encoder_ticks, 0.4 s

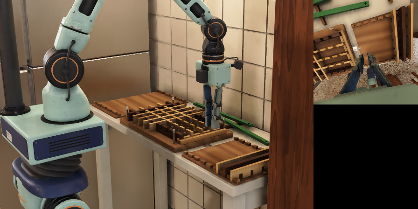R joints 17 22 -7 115 5 43 -28, 425 -165 97, 0 1 -100, 1 -100 -1, 16. Torso joints 424. Base. Camera -465 -1295 590, 50 81 -29, 85 -53 -3
2240,2303,1965,3361,2105,2533,1733,16,424,0,0,2048

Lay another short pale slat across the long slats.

2348,2373,1953,3272,2117,2548,1610,15,424,0,0,2048
